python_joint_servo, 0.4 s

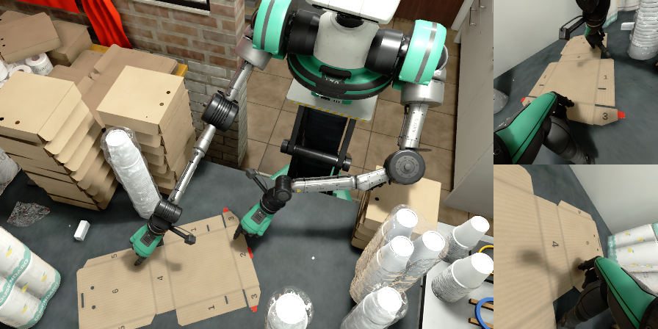R joints 52 17 -22 32 -1 -54 18, 640 -402 18, -21 -30 -93, 95 -29 -12, 73, tips 15 -13 123, 16 108 123, 6 44 74, -10 40 66, -21 39 60. L joints 60 11 -89 79 39 -50 68, 464 -136 45, -20 -25 -95, -94 31 12, 71, tips 15 13 123, 16 -104 124, 6 -43 74, -10 -40 66, -21 -39 60. Torso joints 332. Base. Camera 956 73 1192, -51 -21 -83, -36 93 -2
right.servo_j([0.906, 0.294, -0.386, 0.553, -0.016, -0.942, 0.317])
right.gripper.move(0.073)
right.move_thumb(0.015, -0.013, 0.123)
right.move_index(0.016, 0.108, 0.123)
right.move_middle(0.006, 0.044, 0.074)
right.move_ring(-0.010, 0.040, 0.066)
right.move_little(-0.021, 0.039, 0.060)
left.servo_j([1.049, 0.200, -1.556, 1.385, 0.678, -0.867, 1.195])
left.gripper.move(0.071)
left.move_thumb(0.015, 0.013, 0.123)
left.move_index(0.016, -0.104, 0.124)
left.move_middle(0.006, -0.043, 0.074)
left.move_ring(-0.010, -0.040, 0.066)
left.move_little(-0.021, -0.039, 0.060)
torso.move(0.332)
base.move(0.000, 0.000, 0.000)

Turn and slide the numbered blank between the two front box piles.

right.servo_j([0.948, 0.275, -0.387, 0.458, -0.007, -0.920, 0.295])
right.gripper.move(0.074)
right.move_index(0.020, 0.112, 0.121)
right.move_middle(0.006, 0.044, 0.075)
left.servo_j([1.133, 0.205, -1.513, 1.063, 1.181, -0.739, 0.483])
left.gripper.move(0.070)
left.move_thumb(0.014, 0.013, 0.123)
left.move_index(0.016, -0.105, 0.124)
left.move_middle(0.006, -0.044, 0.075)
